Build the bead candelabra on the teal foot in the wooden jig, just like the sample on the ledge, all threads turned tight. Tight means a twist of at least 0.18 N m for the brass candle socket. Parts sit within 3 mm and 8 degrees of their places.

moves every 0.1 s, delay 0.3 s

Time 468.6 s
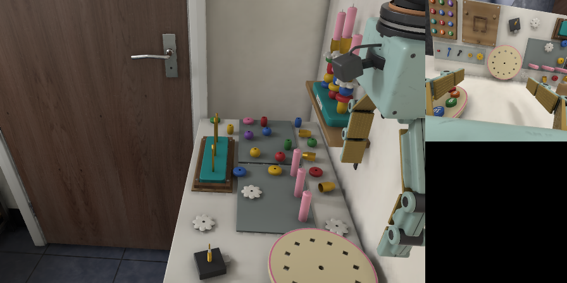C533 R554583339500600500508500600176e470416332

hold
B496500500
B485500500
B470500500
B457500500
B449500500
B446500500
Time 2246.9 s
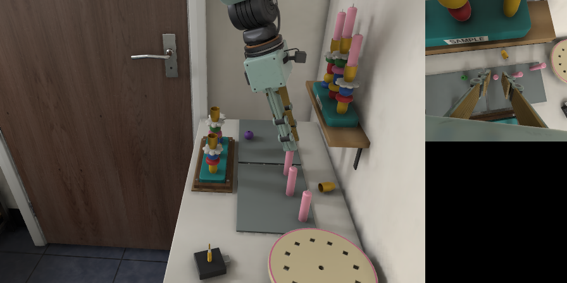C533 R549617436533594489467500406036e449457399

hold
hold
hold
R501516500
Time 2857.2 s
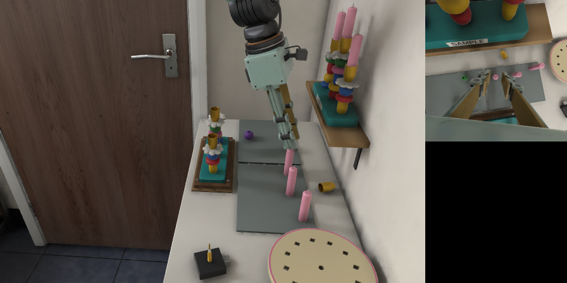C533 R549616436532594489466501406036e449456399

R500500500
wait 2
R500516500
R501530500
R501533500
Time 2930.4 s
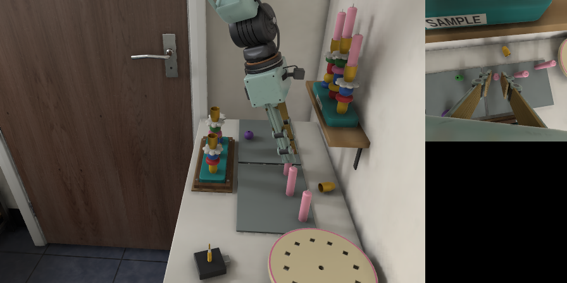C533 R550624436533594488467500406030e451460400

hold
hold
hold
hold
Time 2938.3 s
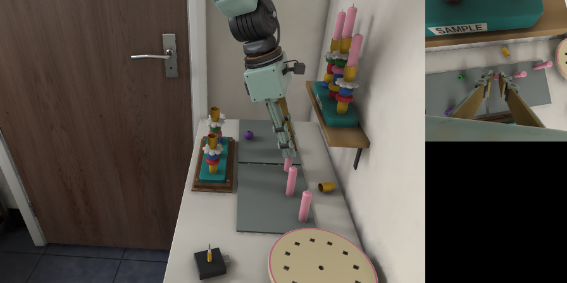C533 R549624436532594489467500406018e451461400

R500506500
hold
hold
hold
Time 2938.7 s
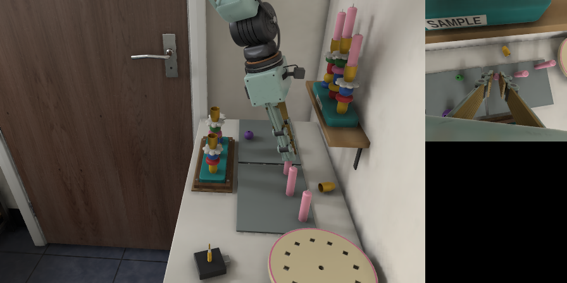C533 R549628436532594488467500406018e453464401

R500501500500500500511
hold
R500500500
hold
hold
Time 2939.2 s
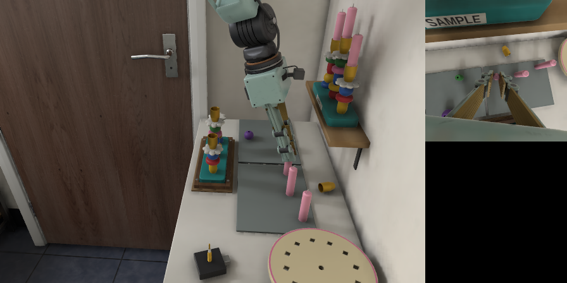C533 R549628436532594488467500406020e453464401

hold
hold
hold
hold
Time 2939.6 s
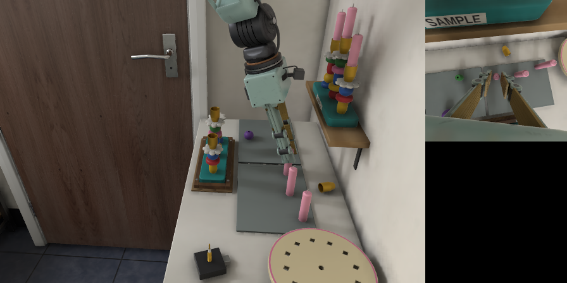C533 R549628436532594489467500406030e453464401

R500483500
R500468500500500500506
R499467500
R500480500
R500493500
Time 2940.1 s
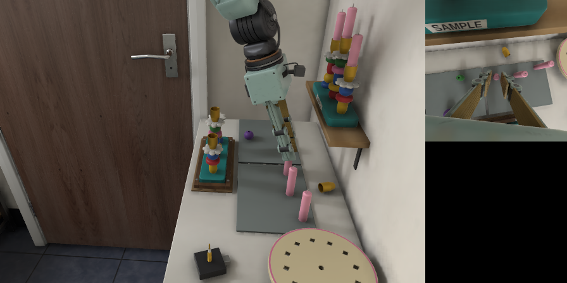C533 R549621436533594489467500406030e451460400

hold
R501500500
hold
hold
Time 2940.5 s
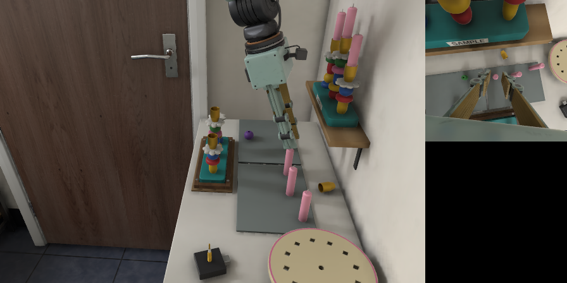C533 R549616436532594489467500406036e449456399

hold
R500516500
R500530500
R501533500
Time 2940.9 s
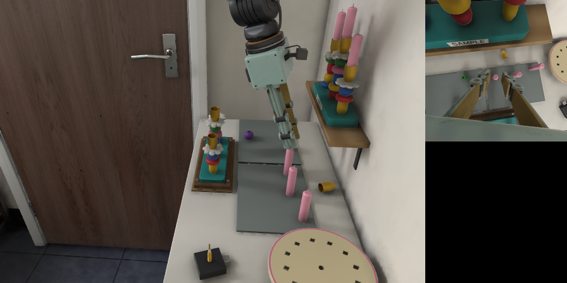C533 R549616436532594489467500406036e449456399

R500522500
R500510501
hold
hold
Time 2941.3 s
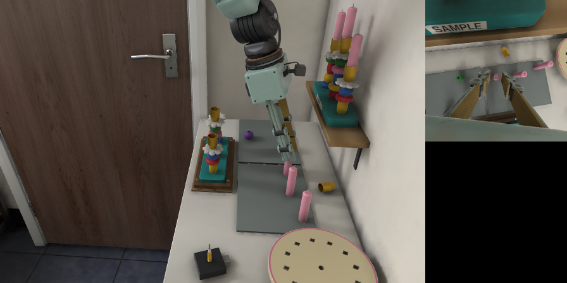C533 R550627436532594488467500406036e453463401

R499499499500500500478
hold
R500500500
hold
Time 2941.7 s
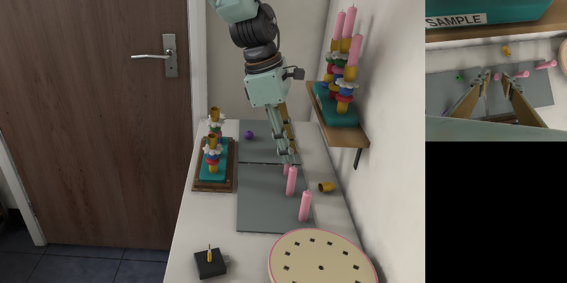C533 R549628436532594488467500406036e453464401

hold
hold
hold
R500500500501500500493
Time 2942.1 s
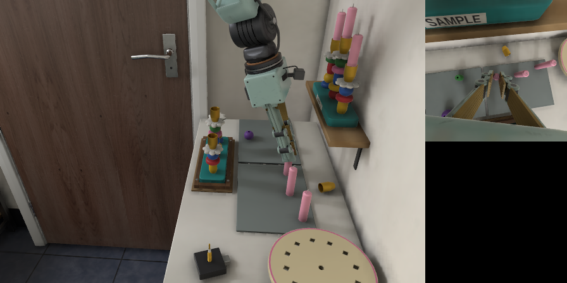C533 R550628436532594488467500406019e453464401

R500500500501500500504
R500500500500500500500
hold
hold
hold
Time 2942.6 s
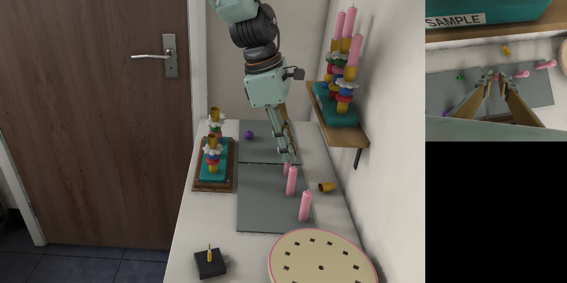C533 R550628436532594489467500406018e453464401

R500491500
R500484500
R499490500
R500504500
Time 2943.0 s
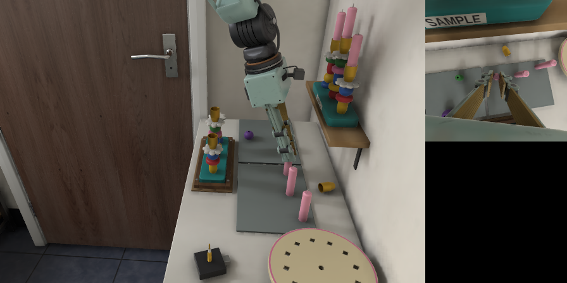C533 R550627436532594489467500406018e452463401

R501512500
R501510500
R500506500
hold
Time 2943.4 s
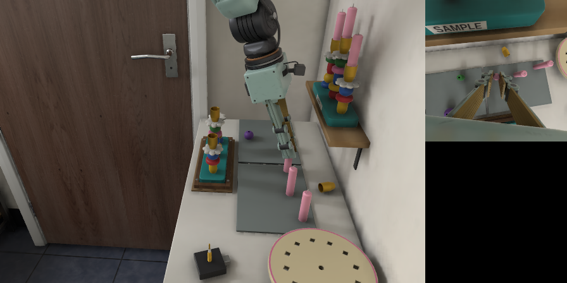C533 R549627436532594488467500406018e452463401

hold
hold
R500501500500500500511
hold
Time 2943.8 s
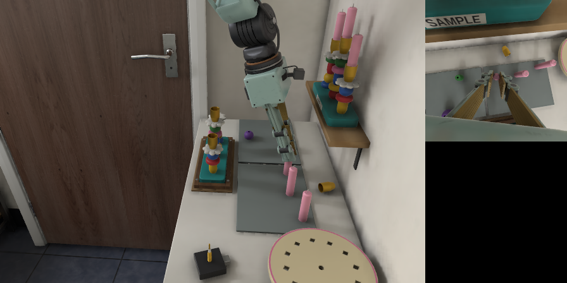C533 R549628436532594489467500406018e453464401

hold
hold
hold
hold
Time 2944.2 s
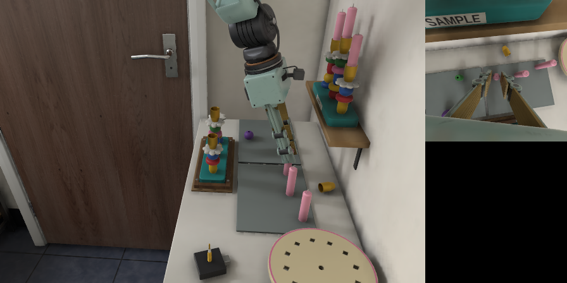C533 R549628436532594489467500406030e453464401

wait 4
R500483500
R500467500500500500506
R499466500
R500481500
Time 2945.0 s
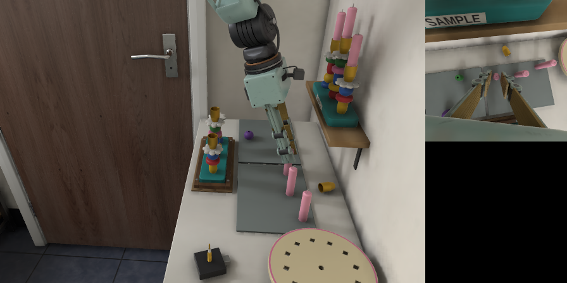C533 R549628436532594489467500406030e452462401

R501494500
hold
hold
R500500500
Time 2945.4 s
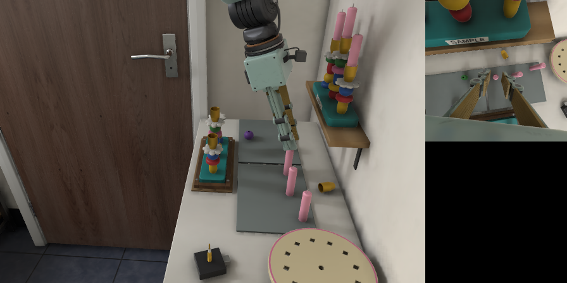C533 R549616436532594489467500406036e449456399

hold
hold
hold
R500516500
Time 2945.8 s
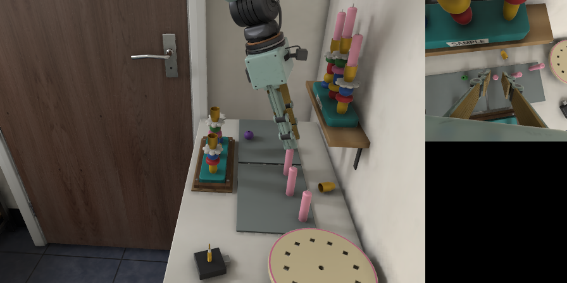C533 R549616436532594489467500406036e449456399

R500530500
R501533500
R500522500
R500510500
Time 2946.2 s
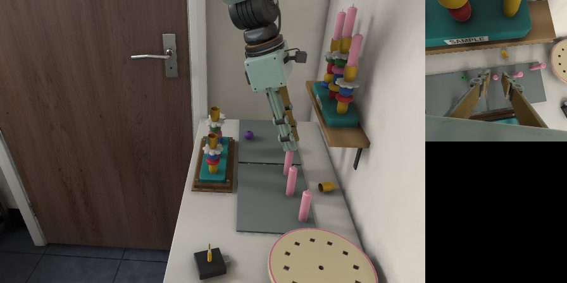C533 R550624436532594488467500406036e451460400

hold
hold
R500499500500500500478
hold
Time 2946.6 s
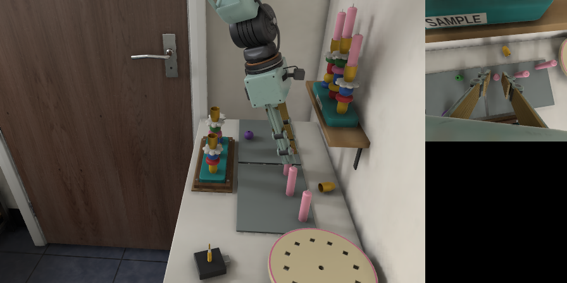C533 R550628436532594488467500406036e453464401

hold
hold
hold
hold
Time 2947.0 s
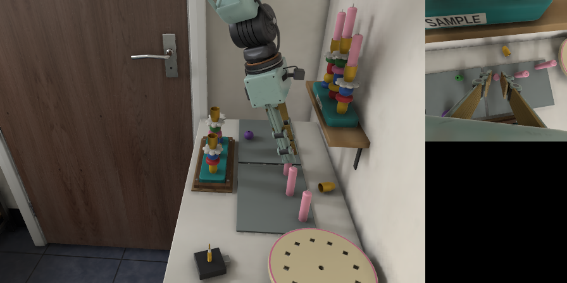C533 R550628436532594488467500406019e453464401

R500500500500500500493
R500500500500500500504
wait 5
R500491500
R500484500
R499490500
R500504500
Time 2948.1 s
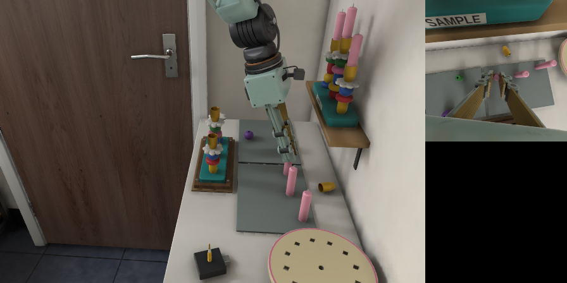C533 R550627436533594488467500406018e452463401

R501512500
R501510500
R500506500
hold
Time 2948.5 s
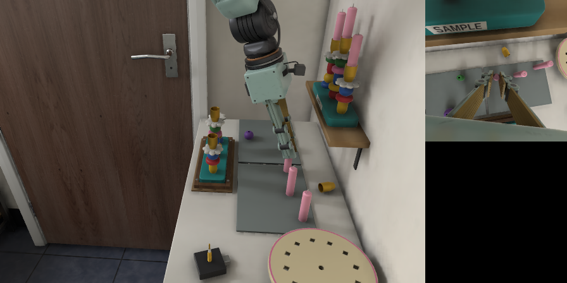C533 R550626436532594488467500406018e452463401

hold
R500501500
hold
hold
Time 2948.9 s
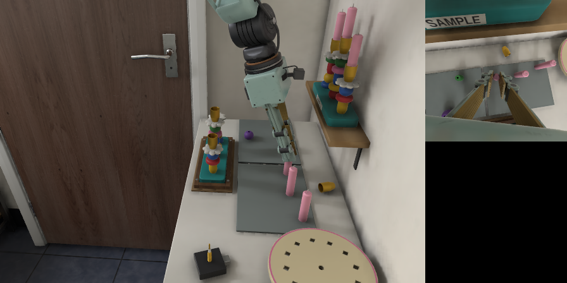C533 R550628436533594489467500406018e453464401

R500500500500500500511
hold
hold
hold
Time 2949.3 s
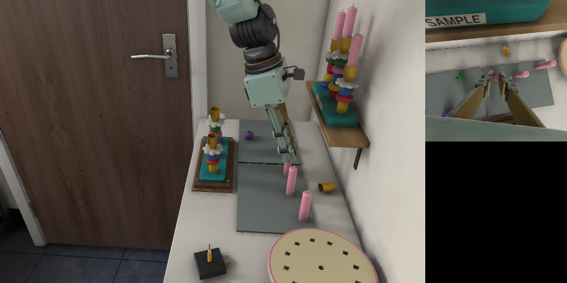C533 R550628436532594488467500406022e453464401

hold
hold
hold
hold
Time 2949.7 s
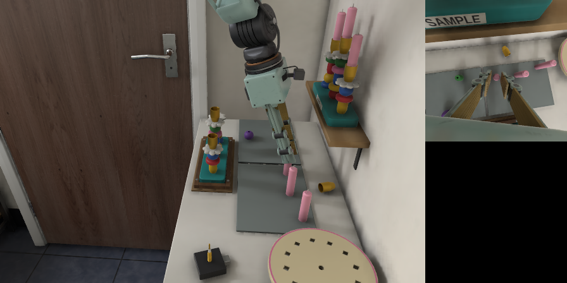C533 R550628436532594488467500406030e453464401

hold
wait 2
R500483500
R500467500500500500506
R499466500
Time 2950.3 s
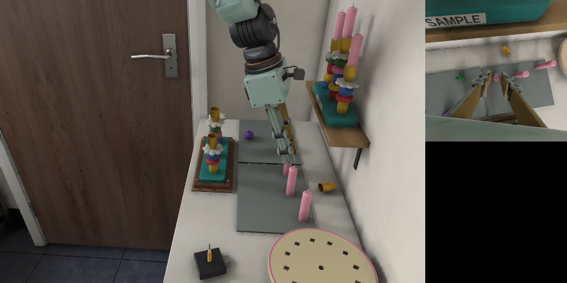C533 R550628436532594488467500406030e453464401

R500480501
R500493500
hold
hold
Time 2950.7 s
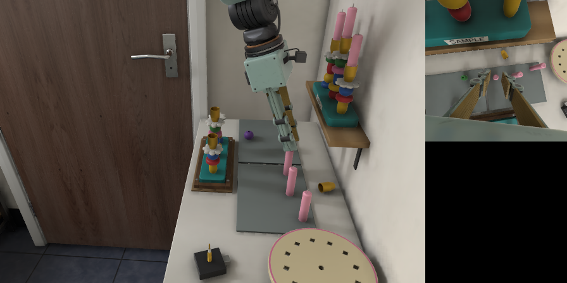C533 R549617436532594489467500406036e449457399

hold
hold
hold
R500516500
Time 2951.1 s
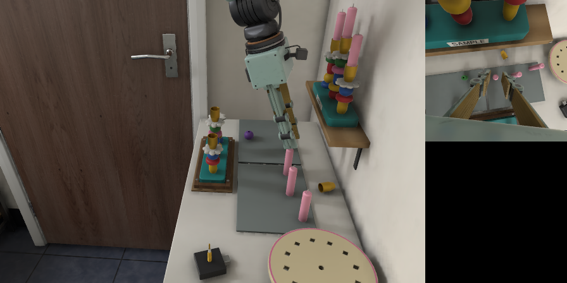C533 R549616436532594488467500406036e449456399

R500530500
R501533500
R500522500
R500510501
hold
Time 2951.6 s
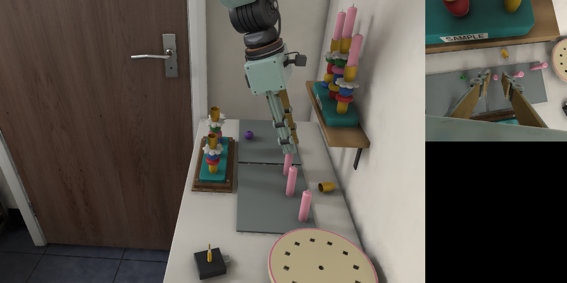C533 R550624436532594488467499406036e452462401

hold
R499499499501500500478
hold
R500500500500500500500
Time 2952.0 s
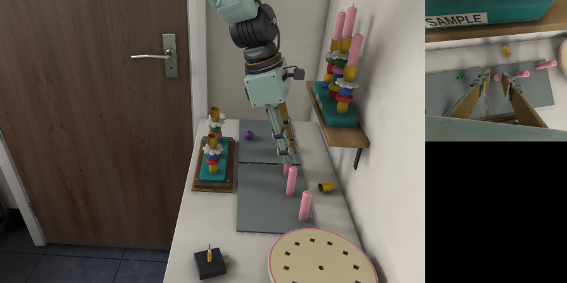C533 R550628436532594488467500406036e453464402

hold
R500501500
hold
R500501500500500500493
